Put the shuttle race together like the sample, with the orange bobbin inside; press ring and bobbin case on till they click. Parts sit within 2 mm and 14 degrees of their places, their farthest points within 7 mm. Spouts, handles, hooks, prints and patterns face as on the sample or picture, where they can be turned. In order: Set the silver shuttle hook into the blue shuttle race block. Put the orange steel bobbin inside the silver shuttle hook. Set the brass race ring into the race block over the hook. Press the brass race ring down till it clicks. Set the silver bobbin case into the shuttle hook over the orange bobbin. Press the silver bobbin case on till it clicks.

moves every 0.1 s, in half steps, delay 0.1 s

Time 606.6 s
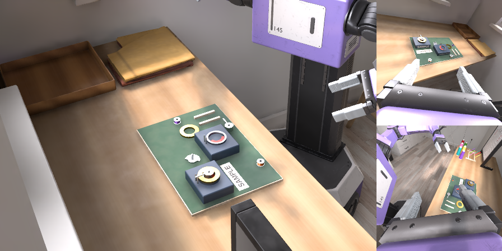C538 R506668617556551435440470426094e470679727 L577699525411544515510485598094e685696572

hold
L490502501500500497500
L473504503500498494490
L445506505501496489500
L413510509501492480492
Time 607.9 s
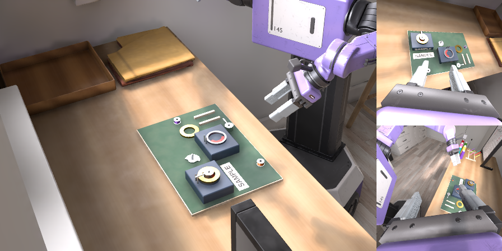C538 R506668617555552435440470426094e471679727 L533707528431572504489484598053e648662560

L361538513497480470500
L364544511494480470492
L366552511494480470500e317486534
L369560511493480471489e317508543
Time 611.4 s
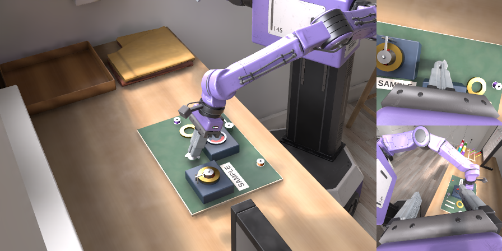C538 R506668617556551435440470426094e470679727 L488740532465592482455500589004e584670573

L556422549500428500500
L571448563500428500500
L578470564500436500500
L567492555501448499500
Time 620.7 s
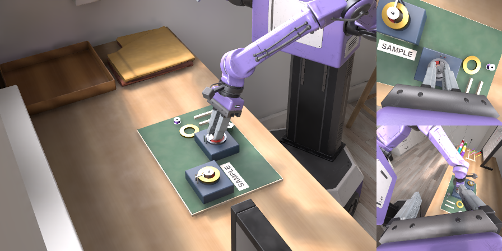C538 R506668617556551435440470426094e471679727 L503739545468592478446501584019e595654576

hold
L500502500
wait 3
L500488500500502500500
L497478503500508500503
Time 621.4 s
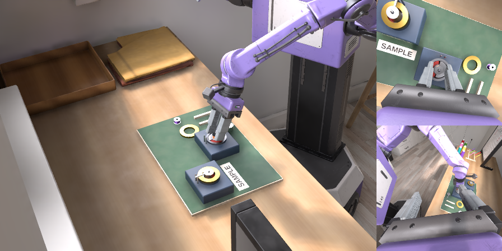C538 R506668617556551435440470426094e471679727 L503739545468592478446501584030e595654576

L491464508500522500503
L481458520500540500515
L460470539500558500500
L439488558501572501513
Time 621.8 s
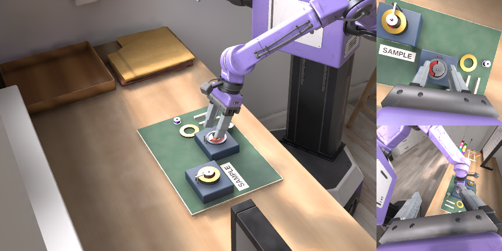C538 R506668617556551435440470426094e471679727 L501734546466592483457501590048e597655574

L425506569501576501500e462552486
L422518571501574501511
L427524569501566501500
L439530561501560501500
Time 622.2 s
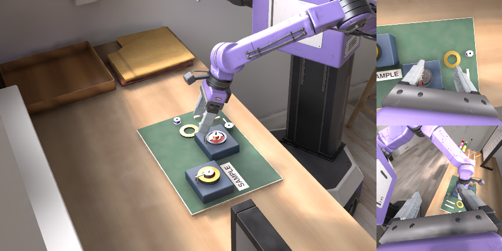C538 R506668617556551435440470426094e470679727 L490734557462592498495500600072e590663572

L457532545501550501500
L475534526501542501500
L488534514500530500500
L497532506500520500500
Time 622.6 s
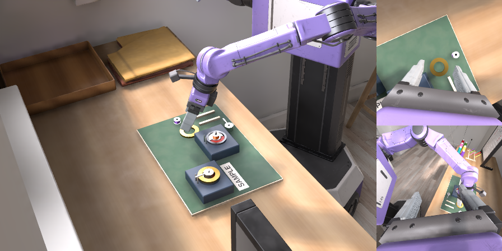C538 R506668617556551435440470426094e470679727 L483739564462592509523500597072e585672572

L500524503499512501500
hold
hold
hold
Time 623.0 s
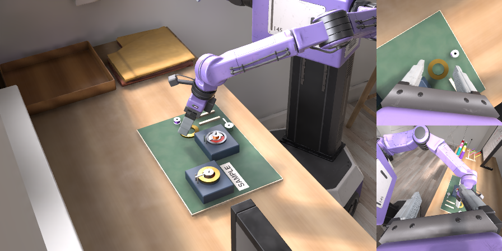C538 R506668617556551435440470426094e470679727 L483743564463592511530500596072e584674571

hold
L500508500
L500516500
L500522500
L500524500501500499492
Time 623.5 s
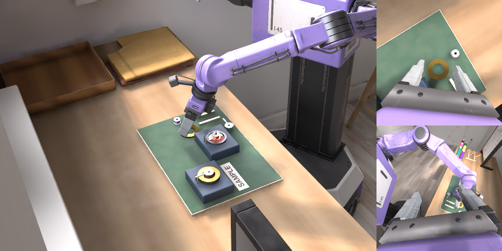C538 R506668617556551435440470426094e470679727 L483744564462592511530501596072e584675571

L500520500
L501516499
hold
hold
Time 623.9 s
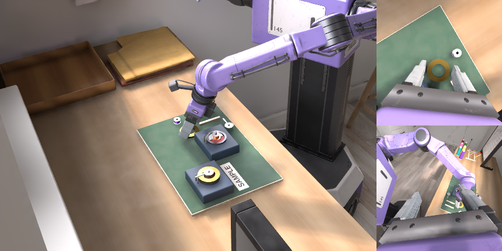C538 R506668617556551435440470426094e470679727 L483748564463592512530500596064e584676570

hold
L500500500500500500480
hold
hold
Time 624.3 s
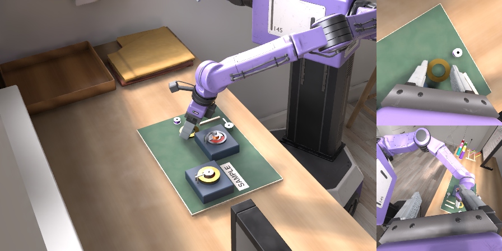C538 R506668617556551435440470426094e470679727 L483748564463592512530500596057e584676570

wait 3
L500484500500496500500
L500468497500488500500
L508438490500470500500
L518420478500450500500e528426515
L539418459500432500500
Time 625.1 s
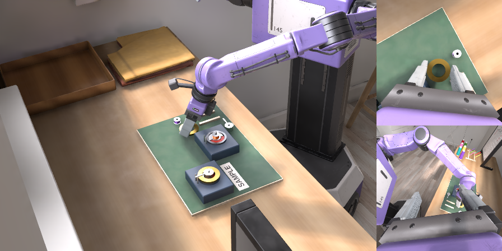C538 R506668617556551435440470426094e470679727 L483743563462592509521500598057e586671571

L559430440500422500500
L577454427500420500500
L586476419500426500500
L580492427500438500500
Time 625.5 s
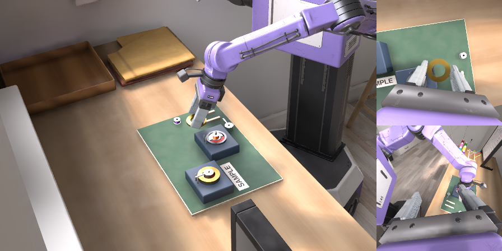C538 R506668617556551435440470426094e470679727 L492732554462592493481500598057e594658573

L567500439500452500500
L543508461500466500500e517478509
L524512478499478499500
L510512491
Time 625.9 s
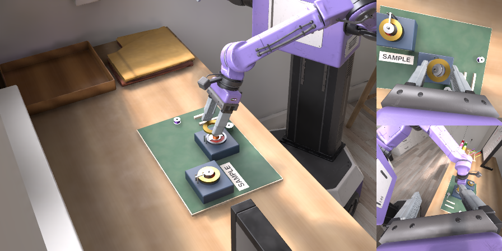C538 R506668617556551435440470426094e470679727 L502732545464592483456499590057e598654573

hold
hold
hold
hold
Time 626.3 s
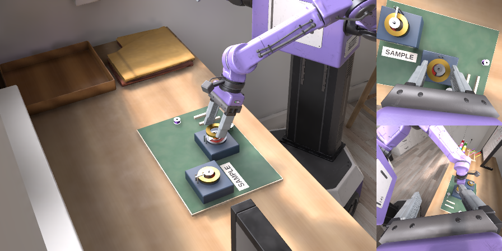C538 R506668617556551435440470426094e470679727 L503734544466592482453500588057e598653574

L500510500
L500518500
L500526500
L500526500
L500520500
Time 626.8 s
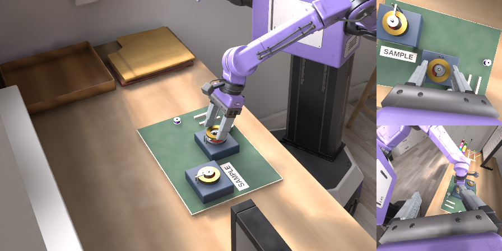C538 R506668617556551435440470426094e470679727 L503737544466592482453500588057e597655574

L500514500
L501508501
hold
hold
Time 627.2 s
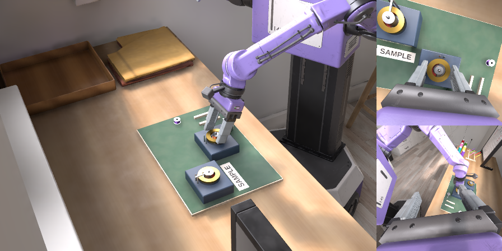C538 R506668617556551435440470426094e470679727 L503739545466592482453500588057e597655573

hold
L500502500500500500510
L500502500500500500509
hold
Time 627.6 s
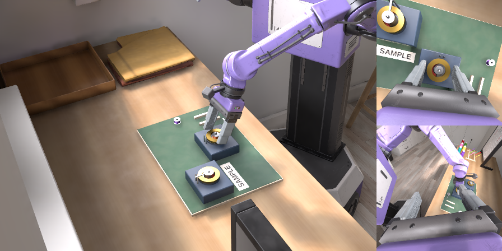C538 R506668617556551435440470426094e470679727 L503739545466592482453500588066e597655573

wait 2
L499492499
L497484497
L494482497
L493484495
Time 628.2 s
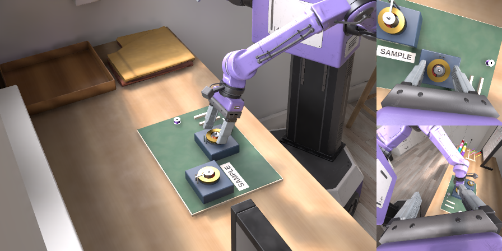C538 R506668617556551435440470426094e470679727 L502737544465592482453500588066e597655573

L494490497
hold
hold
hold
